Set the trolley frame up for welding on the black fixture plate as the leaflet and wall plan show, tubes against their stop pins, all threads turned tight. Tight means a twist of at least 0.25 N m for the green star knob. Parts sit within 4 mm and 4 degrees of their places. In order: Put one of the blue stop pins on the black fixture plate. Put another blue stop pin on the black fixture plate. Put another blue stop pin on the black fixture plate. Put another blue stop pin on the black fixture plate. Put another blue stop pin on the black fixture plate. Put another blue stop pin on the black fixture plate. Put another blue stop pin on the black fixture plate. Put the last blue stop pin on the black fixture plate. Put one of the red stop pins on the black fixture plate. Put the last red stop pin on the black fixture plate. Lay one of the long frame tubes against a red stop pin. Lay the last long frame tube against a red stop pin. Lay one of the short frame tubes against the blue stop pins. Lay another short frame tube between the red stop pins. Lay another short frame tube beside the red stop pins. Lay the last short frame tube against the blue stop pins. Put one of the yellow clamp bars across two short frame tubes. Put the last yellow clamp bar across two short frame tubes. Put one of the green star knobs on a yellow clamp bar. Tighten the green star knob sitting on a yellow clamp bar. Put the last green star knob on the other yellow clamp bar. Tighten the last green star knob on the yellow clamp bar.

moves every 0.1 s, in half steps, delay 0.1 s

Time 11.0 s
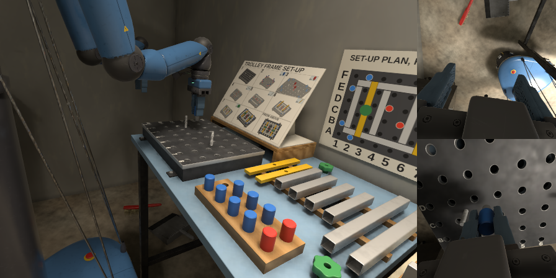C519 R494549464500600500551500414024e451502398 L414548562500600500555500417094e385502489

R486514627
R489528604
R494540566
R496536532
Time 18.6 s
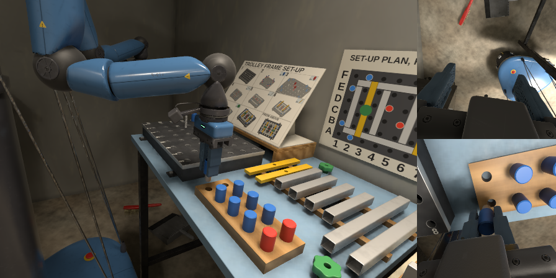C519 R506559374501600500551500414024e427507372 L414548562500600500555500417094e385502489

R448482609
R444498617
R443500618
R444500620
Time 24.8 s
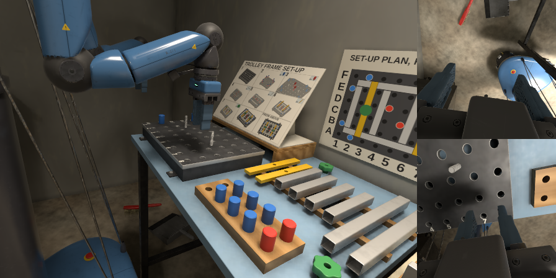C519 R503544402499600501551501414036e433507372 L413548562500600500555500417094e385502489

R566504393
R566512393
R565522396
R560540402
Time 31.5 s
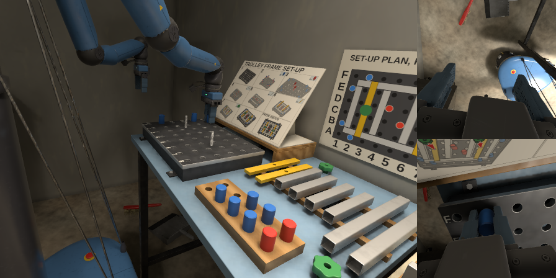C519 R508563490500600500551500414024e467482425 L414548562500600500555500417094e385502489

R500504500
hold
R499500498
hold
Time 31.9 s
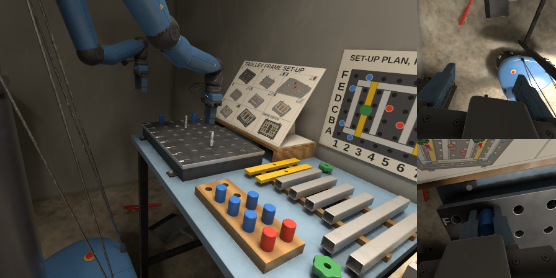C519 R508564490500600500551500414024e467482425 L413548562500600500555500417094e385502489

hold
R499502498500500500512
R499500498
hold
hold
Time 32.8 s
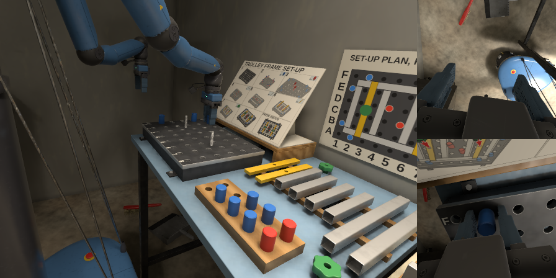C519 R508564490500600500551500414036e467483425 L413548562500600500555500417094e385502489

R499446496
R502424479
R503416456
R505442422
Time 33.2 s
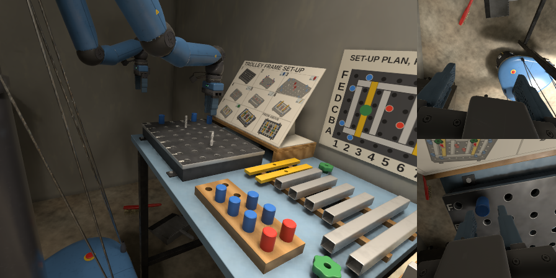C519 R508551487500600500551500414036e465487421 L413548562500600500555500417094e385502489

R505476390
R506494375
R507500374
R507502374
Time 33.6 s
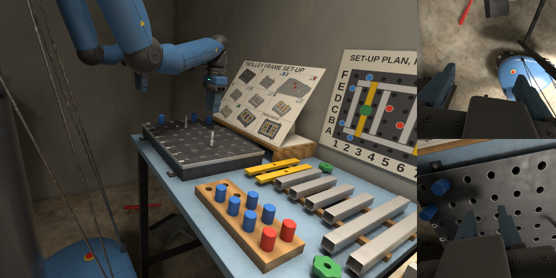C519 R510545460500600501551501414036e458500400 L414548562500600500555500417094e385502489

R507500374
R508500375
R508502375
R507502374
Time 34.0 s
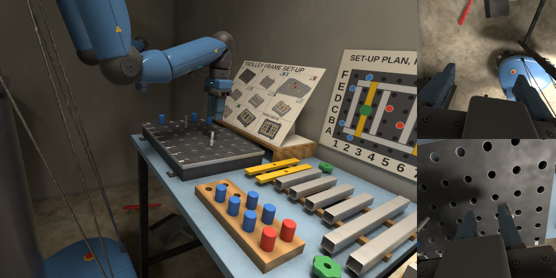C519 R511545432500600501551501414036e450505384 L413548562500600500555500417094e385502489

R507502374
R507502374
R507502374
R507502374
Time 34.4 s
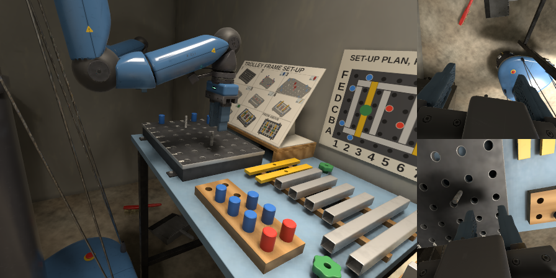C519 R513545405500600501551501414036e441507375 L413548562500600500555500417094e385502489

R507502374
R507506374
R507514374
R506530379
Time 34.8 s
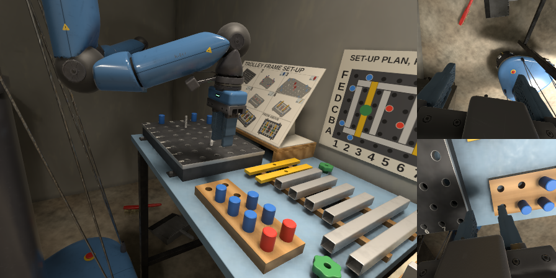C519 R514546381500600501551501414036e437507373 L413548562500600500555500417094e385502489

R506548392
R505558425
R502556459
R500536483
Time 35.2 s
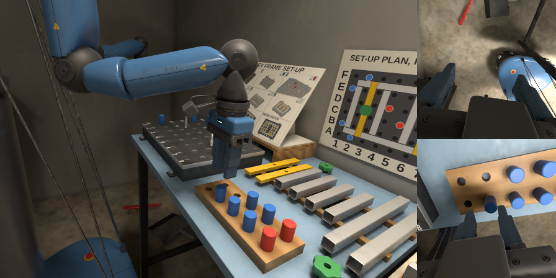C519 R515556361500600501551501414036e437507372 L413548562500600500555500417094e385502489

hold
hold
hold
R500526500
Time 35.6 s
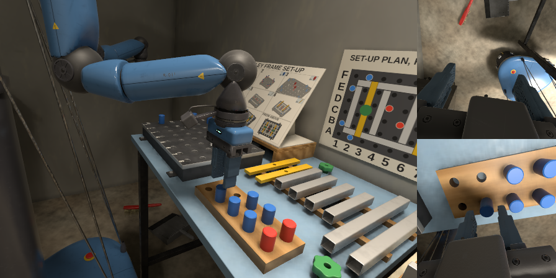C519 R515559360500600500551500414036e436507372 L413548562500600500555500417094e385502489

R499550498
R499552498
R500544500
R500526500
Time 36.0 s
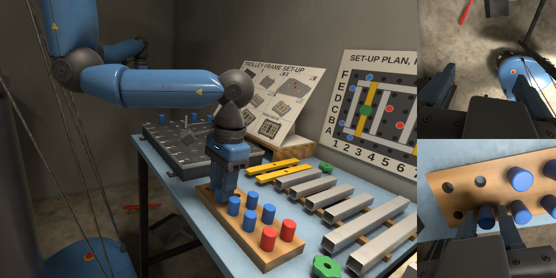C519 R515570360500600500551500414036e436507372 L414548562500600500555500417094e385502489

hold
hold
hold
R500500500498500501477
R500500500
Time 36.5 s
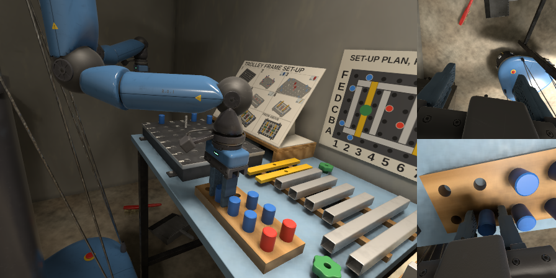C519 R515571360500600500551500414036e436507372 L413548562500600500555500417094e385502489

hold
hold
hold
hold
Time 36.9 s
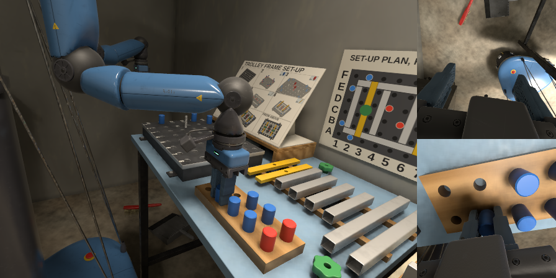C519 R515571360500600500551500414024e436507372 L414548562500600500555500417094e385502489

R500494500
R500474500
R498450504
R485432523
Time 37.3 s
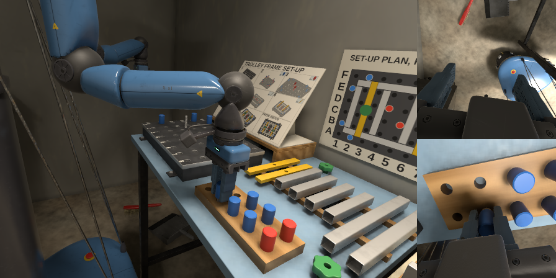C519 R515566360500600500551500414024e436507372 L414548562500600500555500417094e385502489

R470428547
R452454577
R437484600
R429496611
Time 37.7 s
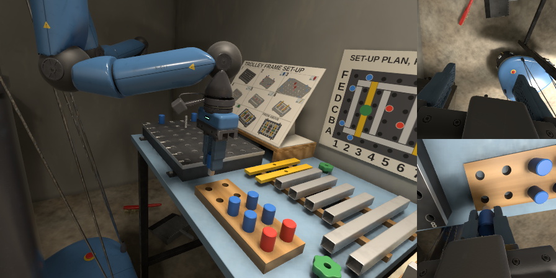C519 R505555376500600499551499414024e426507372 L413548562500600500555500417094e385502489

R431500612
R431502612
R431502612503500500500
R432502611
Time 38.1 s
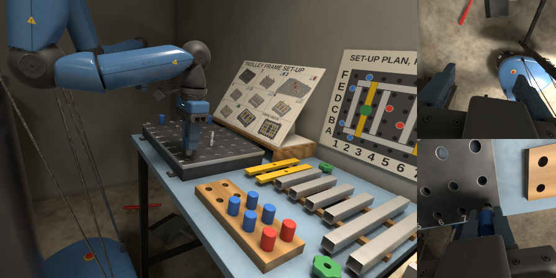C519 R491555398500600499551499414024e420506366 L413548562500600500555500417094e385502489

R429500611
R429500613
R429502613
R431502612
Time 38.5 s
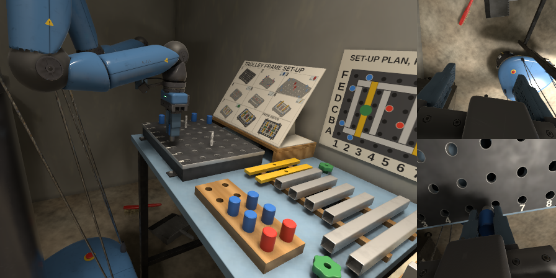C519 R476555422501600499551499414024e424506361 L413548562500600500555500417094e385502489

R431500612
R431500612
R434500610
R446508589
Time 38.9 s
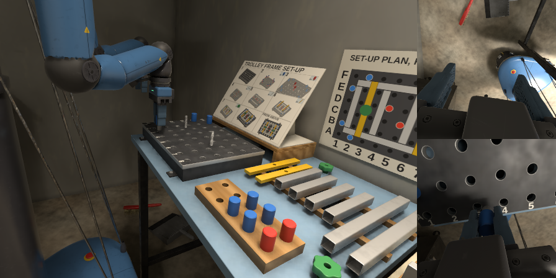C519 R461556447500600499551499414024e433507371 L414548562500600500555500417094e385502489

R462516560
R481512531
hold
hold
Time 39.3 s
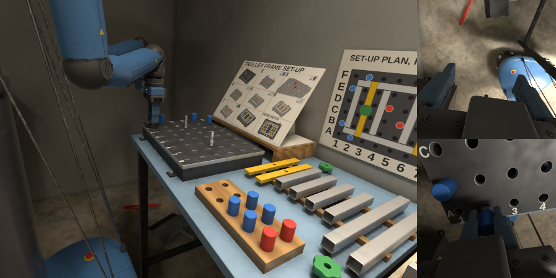C519 R454558458500600499551499414024e436507381 L413548563500600500555500417094e385502489

hold
hold
R500502500
R500504500
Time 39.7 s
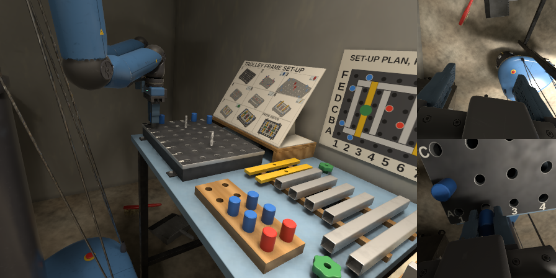C519 R454558458500600500551500414024e436507381 L413548562500600500555500417094e385502489

R500508500
R500510500
R500508500
R500510497
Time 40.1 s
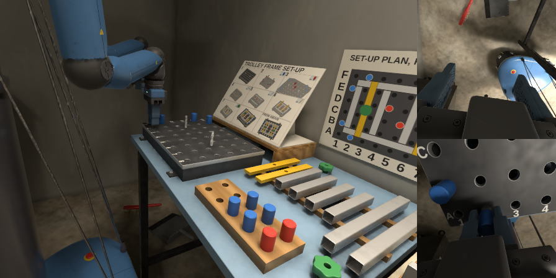C519 R454560458500600500551500414024e436507381 L413548562500600500555500417094e385502489

R500510497
R500510497
R500510497
R500510497
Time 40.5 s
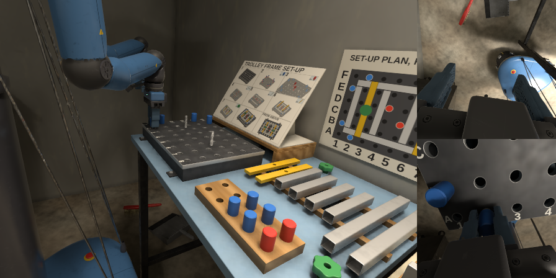C519 R454563458500600500551500414024e436507380 L413548562500600500555500417094e385502489

R500510497
R500506497
hold
hold
R500498500500500500500
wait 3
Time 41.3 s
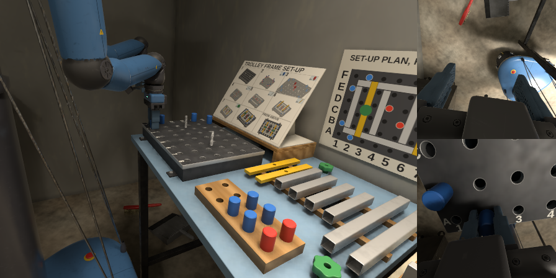C519 R454564458500600500551500414024e436507380 L414548562500600500555500417094e385502489

R500500500500500500512
R500500497
hold
hold
R500490500
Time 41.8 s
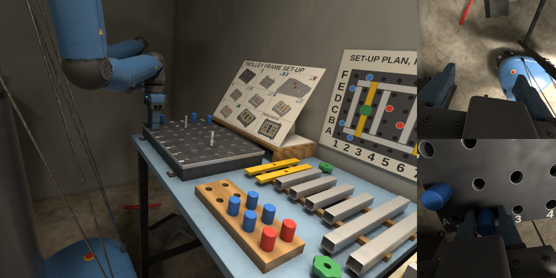C519 R454564458500600500551500414036e436507380 L413548562500600500555500417094e385502489

R500466500
R504440495
R514414482
R531414458
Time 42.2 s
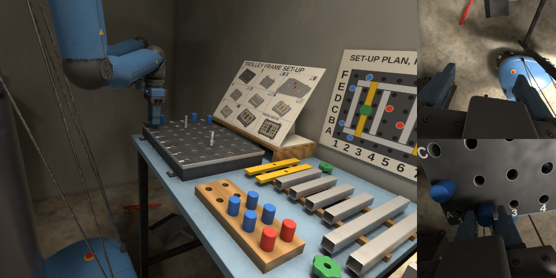C519 R455557457500600500551500414036e436507380 L413548562500600500555500417094e385502489

R554446428
R569476408
R573492400
R575500399
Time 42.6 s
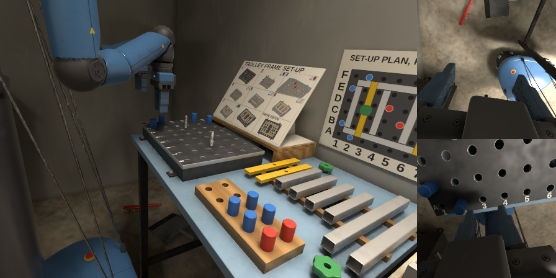C519 R467544441499600501551501414036e433507370 L413548562500600500555500417094e385502489

R578502399
R576500400
R575500399
R575502399
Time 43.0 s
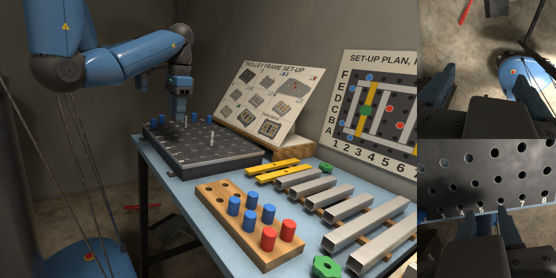C519 R482543421499600501551501414036e429507367 L413548562500600500555500417094e385502489

R576502398
R576502398
R576502398
R578500399
